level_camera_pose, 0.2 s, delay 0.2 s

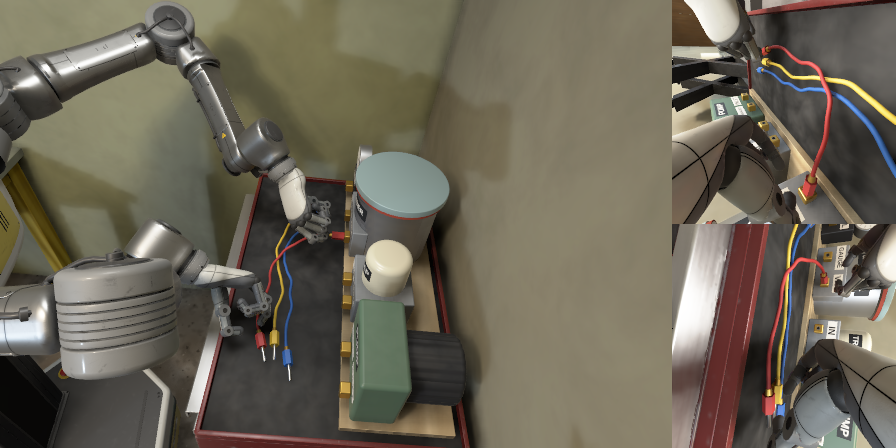R -89 725 418, 40 62 -67, 82 8 57, 15, tips 16 28 122, 18 73 124, 7 47 80, -11 44 71. L 51 677 658, 80 59 12, 1 -21 98, 16, tips 16 -28 122, 18 -74 123, 7 -47 74, -11 -44 65. Base. Camera 759, 7 71 70, 100 -10 0
R478681354540562433582508557015t500500500i500500500m500500500r500500500 L513669414580559512501479598016t500500500i500500500m500500500r500500500 B500500500

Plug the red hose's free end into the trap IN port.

R478682353543562434580508560015 L512668415580559512501480598016t500501500i500501500m499500506r500501506
